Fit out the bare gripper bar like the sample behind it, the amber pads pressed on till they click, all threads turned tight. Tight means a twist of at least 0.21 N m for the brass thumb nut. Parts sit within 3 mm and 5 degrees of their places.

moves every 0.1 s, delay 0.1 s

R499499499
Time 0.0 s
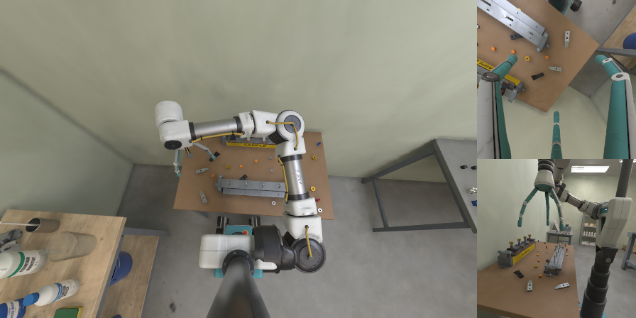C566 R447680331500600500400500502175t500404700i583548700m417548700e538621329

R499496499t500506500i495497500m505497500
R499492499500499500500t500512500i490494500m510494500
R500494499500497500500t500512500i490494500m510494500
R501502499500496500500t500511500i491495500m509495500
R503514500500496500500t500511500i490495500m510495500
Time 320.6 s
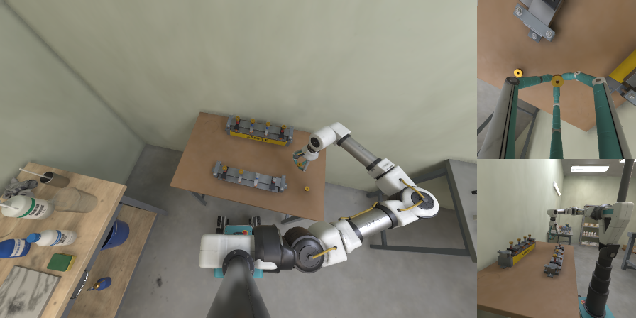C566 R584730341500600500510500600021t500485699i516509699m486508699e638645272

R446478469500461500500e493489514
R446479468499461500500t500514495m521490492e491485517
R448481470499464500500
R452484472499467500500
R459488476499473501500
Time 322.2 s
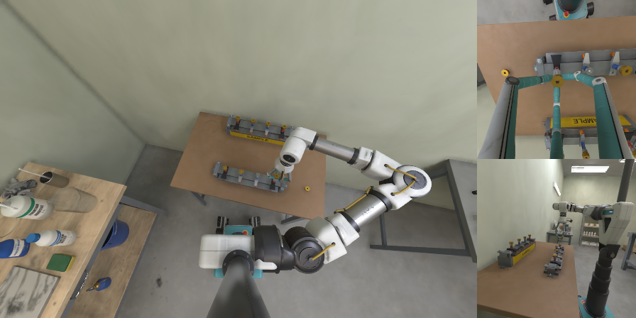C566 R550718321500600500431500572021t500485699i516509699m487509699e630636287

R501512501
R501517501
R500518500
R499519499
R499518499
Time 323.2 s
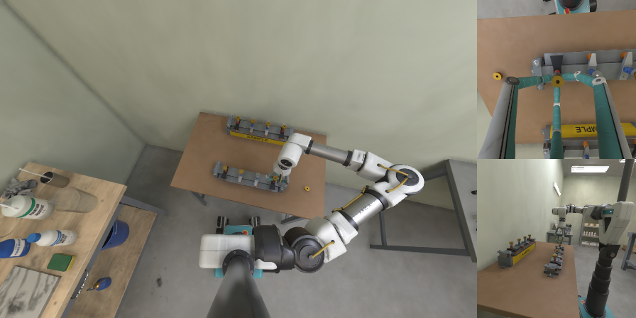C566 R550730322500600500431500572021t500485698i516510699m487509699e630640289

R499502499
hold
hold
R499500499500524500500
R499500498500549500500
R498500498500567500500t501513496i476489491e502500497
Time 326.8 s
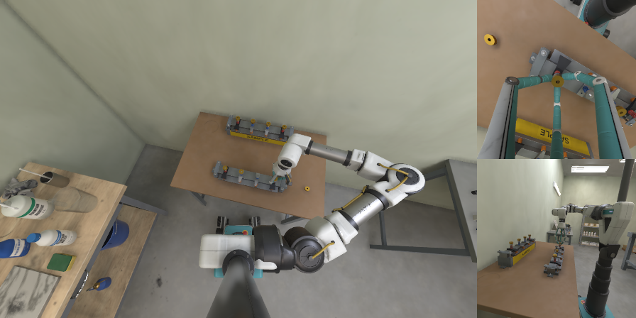C566 R550731323500600500403500525021t500485699i517510699m487509699e630639289

R499500499500491500500t500499500i500499500m501500500
R498499499500476499500i501500500m499501500e501498499
R498499499500455499500t500498500i501500500m499501500
R497499499500438499500t500498500i501500500m499501500
R497499499500429500500t500497500i502500500m499502500e502502498
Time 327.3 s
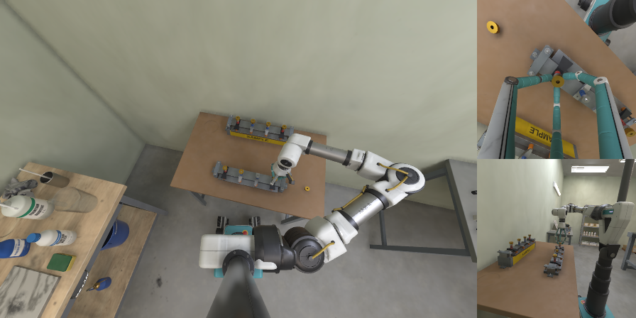C566 R550731323500600500400500501025t500483699i519511700m484510700e629638289

R498499499500426500500i502501500m498502500
R498499499500425500500t500498500i501501500m497502500
R498499498500425500500t500498501i499500500m497500500e502502497
R498499498500425500500t500498501
R498499498500425500500i499499500e502500497
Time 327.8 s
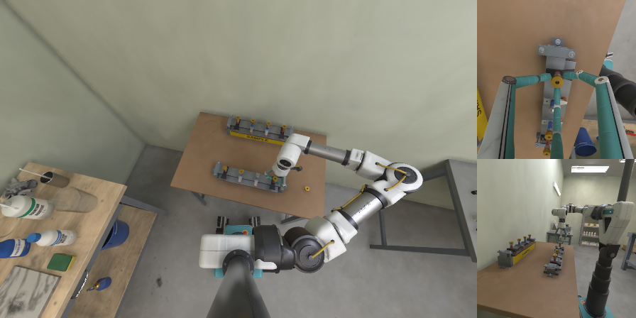C566 R549732323500600500450500413032t500479699i520512700m481512700e629639290

R498498498500424500500t500499500
R499498499500424500500
R499499499500424500500t500499500e503502496
R499499499500425500500
R499499498500425500500
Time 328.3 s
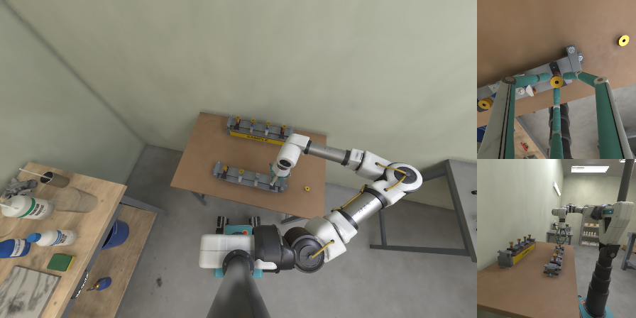C566 R549731322500600500555500417032t500478700i519511700m481512700e629639290

R499499498500425500500e504503495
R500499499500425500500
R499499499500424500500e504500495
R499499499500424500500
R499499499500424500500
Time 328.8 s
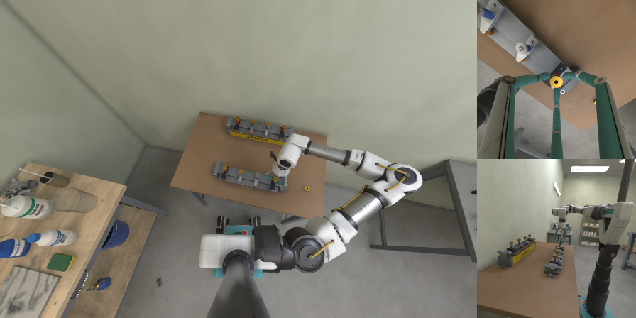C566 R549731322500600500599500511032t500477700i519511700m481512700e629640290

R499499499500425500500e504503495
R499499499500425500500
R499498500500425500500e502499496
R499498500500425500500
R499498500500424500500
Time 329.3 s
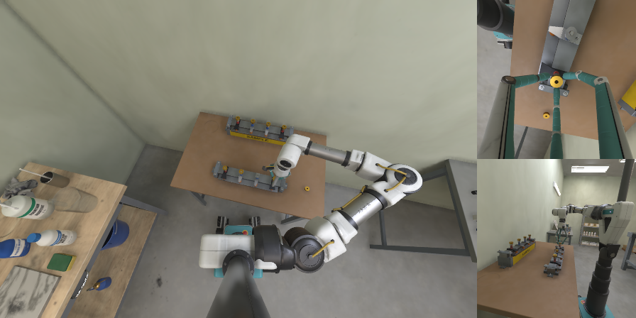C566 R550732322500600500535500594032t500477700i519511700m481512700e629640289

R499499499500424500500e501503497
R498499499500424500500
R498499499500438499500
R498499499500461499500
hold
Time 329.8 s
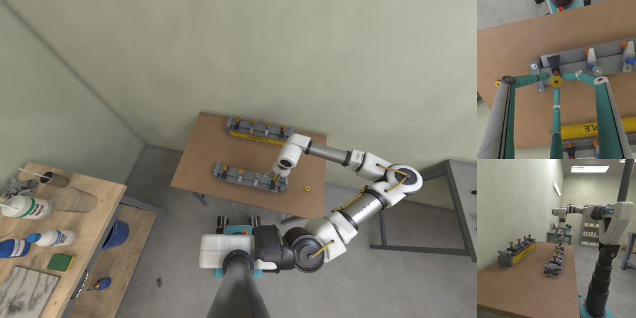C566 R549731322500600500435500576032t500477700i519511700m481512700e629641289

hold
hold
hold
R499499499500508500500t500503500i498499500m503498500
R499499499500519500500t500505500i496498500m505497500
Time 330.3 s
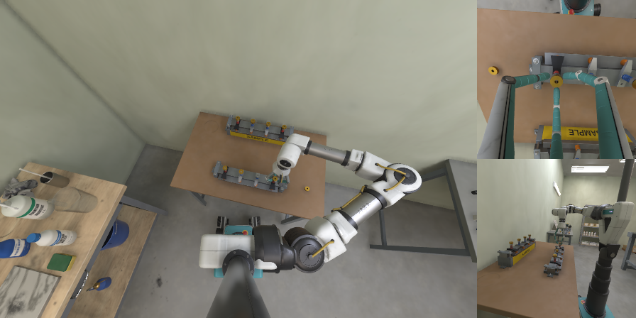C566 R549731322500600500424500565032t500477700i519511700m481512700e629641290

R499499499500538500500t500505500i496498500e504498495
R499499499500556500500t500505500i496497500m505497500
R499499499500568500500t500502499i498499499m502498499
R499499499500573500500t500508497i490495496m509494496e502500496
R499499499501574500500t500514495i482491493m516490493
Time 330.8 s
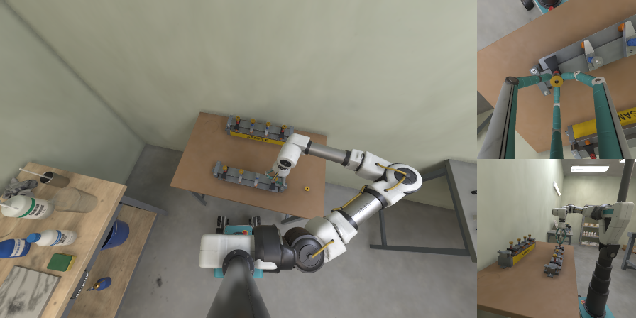C566 R550731322500600500471500596024t500482700i517509700m485509700e629640290

R498499499501575500500t500517494i478489491m520488491
R498498499501575500500e504500495
R498498499500575500500i479489492m520489492
R498498500500575500500e503497496
R498498500500575500500
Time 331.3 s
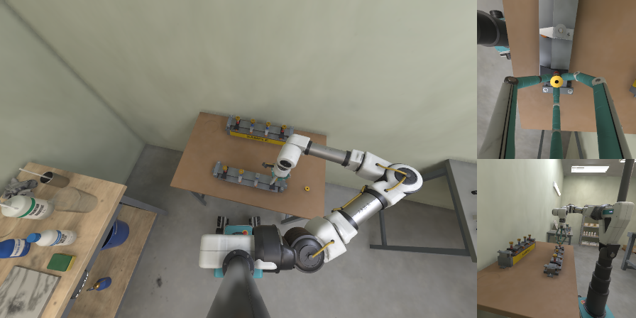C566 R549732322500600500571500570021t500483699i515509699m486508699e629640290

R498498500500575500500
R498498500500575500500e503501496
R499498500501576500500
R499498500501576500500e501498496
R499498500500576500500
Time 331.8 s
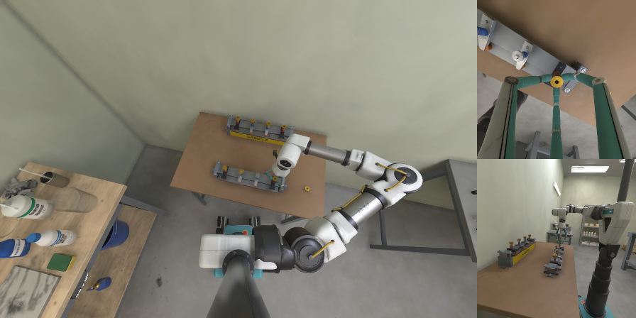C566 R549732322500600500595500469021t500483699i515509699m486508699e629640290

R499498500500575500500
R499498500500575500500e501499497
R499498500500575499500
R499498500500575499500
R500498500500575500500e502500496
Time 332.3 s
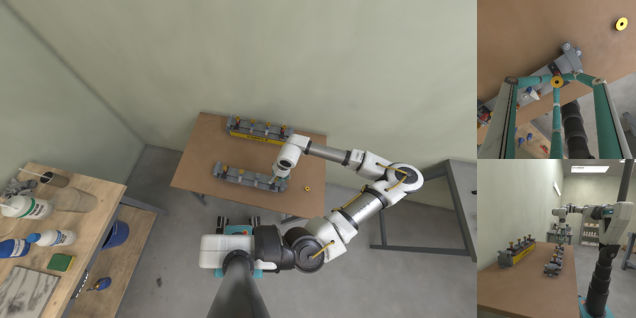C566 R549732322500600500516500401021t500484699i515509699m486508699e629639290

R500498499500575500500
R500498499500575500500
R499499499500575500500e503501496
R499498499500575500500i479487491m521490492
R499498499500575500500e502498496
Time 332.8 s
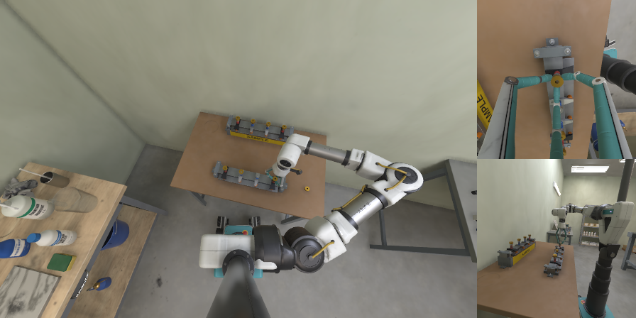C566 R549732322500600500419500441021t500484698i516509699m486509699e629639290

R499498499500572500500
R499498498500551500500
R499498498500528500500t500515495i478490491m519489492
hold
hold
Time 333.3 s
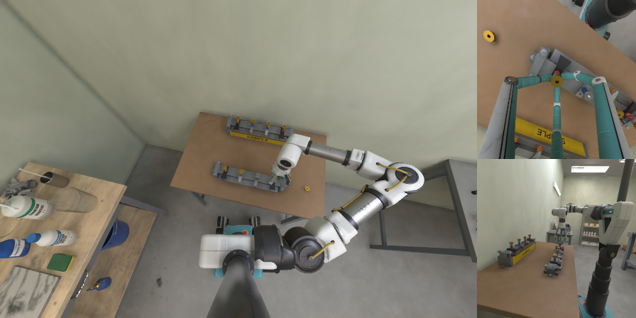C566 R549732322500600500403500523021t500484698i516508699m487509699e629638289

hold
hold
R498498499500494499500t500507498i488494496m510494497
R498498499500485499500t500499500i500500501m501500500
R498498499500465500500i501500500m499501500
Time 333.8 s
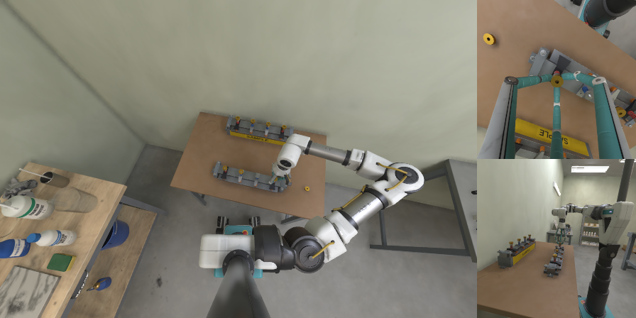C566 R549732322500600500403500522022t500483699i516509699m486509699e629638289

R498499499500446500500t500499500i502500500e502501497
R499499498500433500500t500499499i502501499m499502499
R498499499500427500500t500498500i502501500m499501500
R498499499500425500500t500498500i502501500m498501500e502502497
R499499499500424500500i501500500m499501500
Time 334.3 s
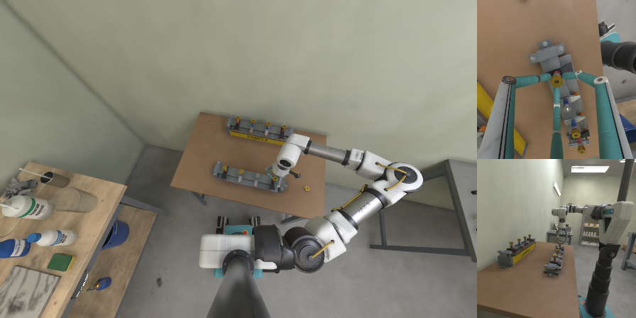C566 R549732322500600500418500443028t500480699i519511699m484511699e629639290

R499499499501424500500t500499500m497501500
R499499498501424500500t500499500e503501495
R499499499501425500500t500499501i500501500
R499498499500425500500t500499501m499500500
R499498499500425500500e501503497
